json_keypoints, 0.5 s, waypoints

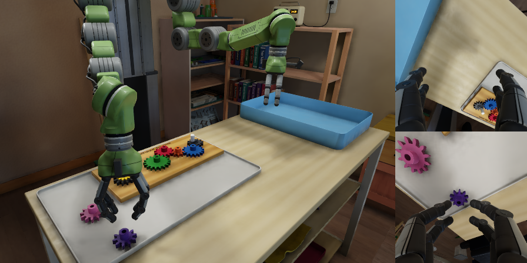R 646 -413 864, 20 -12 -97, 50 86 0, 33, tips 18 -25 147, 18 25 146, -18 24 146, -18 -24 147. L 566 239 995, 0 0 -100, 55 -84 0, 126, tips 18 74 147, 18 -74 147, -18 -74 147, -18 74 147. Camera 1119 -601 1279, -69 59 -41, 65 76 1
{"right": {"points": [622.1, -398.6, 980.4, 632.8, -436.3, 863.9, 659.7, -390.2, 863.7], "thumb": [17.9, -24.8, 146.5], "index": [18.4, 24.6, 146.2], "middle": [-18.4, 23.6, 146.0], "ring": [-18.4, -24.2, 146.6]}, "left": {"points": [565.5, 238.6, 1115.4, 605.6, 177.5, 995.4, 525.9, 299.9, 995.4], "thumb": [18.4, 74.0, 146.6], "index": [18.4, -74.1, 146.5], "middle": [-18.4, -74.1, 146.5], "ring": [-18.4, 74.1, 146.5]}}

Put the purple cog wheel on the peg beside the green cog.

{"right": {"points": [635.8, -416.9, 964.5, 653.2, -455.8, 849.1, 677.7, -408.2, 849.2], "index": [18.4, 24.5, 146.3], "middle": [-18.4, 23.0, 145.6], "ring": [-18.4, -24.5, 146.7]}, "left": {"points": [565.2, 238.5, 1115.6, 605.2, 177.4, 995.6, 525.4, 299.8, 995.6]}}
